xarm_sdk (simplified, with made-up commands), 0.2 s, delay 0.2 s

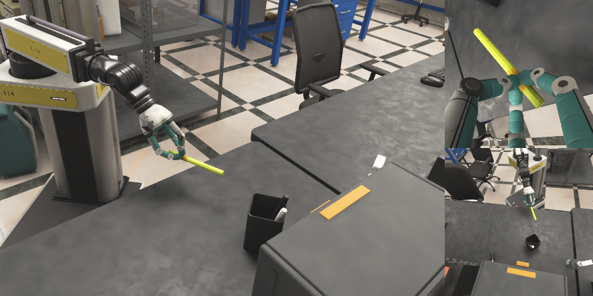R 335 542 124, 24 64 -73, -25 -69 -68, 3, tips 0 -7 142, 11 2 144, -12 2 144. Camera 1168 707 746, -82 -5 -58, -10 99 6
arm.set_servo_cartesian([334.7, 542.2, 124.4, -137.2, 0.0, -20.3])
arm.set_gripper_position(21)
arm.move_thumb(0.0, -6.9, 142.3)
arm.move_index(10.6, 1.8, 144.2)
arm.move_middle(-11.5, 1.8, 144.2)

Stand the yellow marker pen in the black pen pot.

arm.set_servo_cartesian([334.4, 542.2, 163.2, -138.3, 0.0, -20.3])
arm.set_gripper_position(0)
arm.move_thumb(0.0, -0.7, 138.7)
arm.move_index(-7.9, -4.3, 132.7)
arm.move_middle(6.6, -4.2, 133.0)
